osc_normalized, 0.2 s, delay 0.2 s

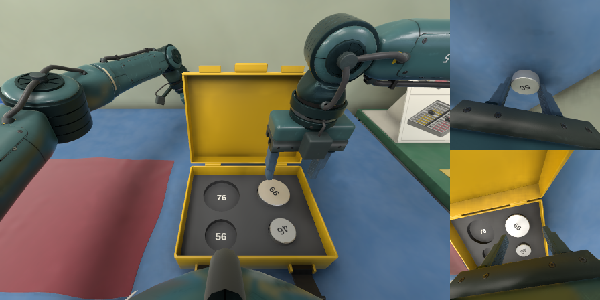R 345 -124 920, 1 0 -100, 3 -100 0, 72. L 664 69 843, 11 -40 -91, 97 25 0, 54. Base. Head 0 42. Camera 113 0 1184, 74 0 -67, 0 -100 0

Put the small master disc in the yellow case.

[0.020, -0.282, 0.044, -0.004, 0.013, 0.063, -0.81, 0.000, 0.004, 0.000, 0.000, 0.000, 0.000, 0.21, 0.000, 0.000, 0.000, 0.000, 0.000]
